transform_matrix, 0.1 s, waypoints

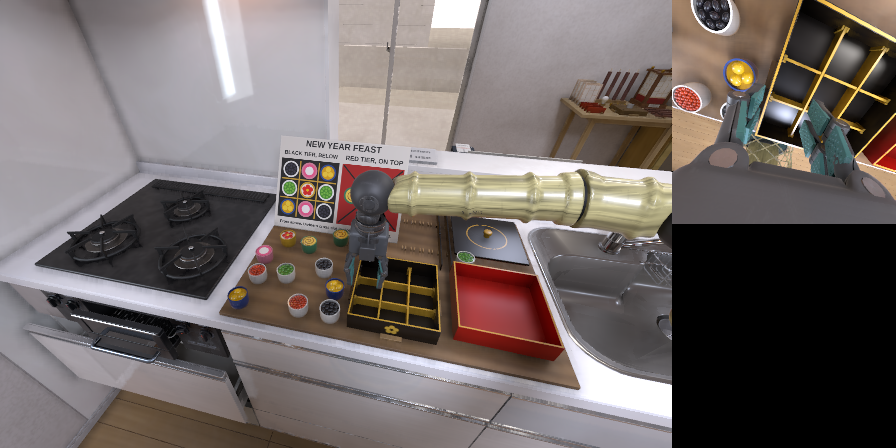R 634 3 116, 1 0 -100, -3 -100 0, 58. Base. Camera 136 10 653, 78 10 -61, 13 -99 0
matrix: 1.000 -0.028 0.005 0.634 -0.028 -1.000 0.004 0.003 0.005 -0.004 -1.000 0.116; gripper: 0.058
base: 0.000 0.000 0.000

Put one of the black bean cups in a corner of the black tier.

matrix: 1.000 0.000 0.004 0.620 0.000 -1.000 -0.002 0.033 0.004 0.002 -1.000 0.121; gripper: 0.062
base: 0.000 0.000 -0.001
